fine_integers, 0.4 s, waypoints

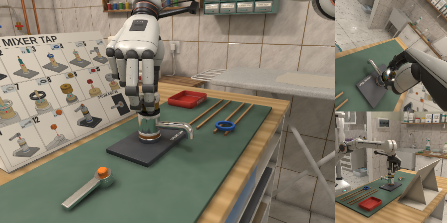R 603 358 121, 0 1 -100, -57 82 0, 39, tips 23 35 176, 35 96 178, 8 95 178, -15 61 79, -31 59 72. Camera 181 697 296, 68 -65 -35, -69 -72 -2
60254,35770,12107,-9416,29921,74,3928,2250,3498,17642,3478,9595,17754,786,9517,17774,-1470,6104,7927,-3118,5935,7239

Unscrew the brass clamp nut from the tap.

60280,35762,12298,-9295,30129,-13,3086,2248,3396,17641,3478,9703,17763,714,9526,17774,-1507,6160,7874,-3047,5929,7257
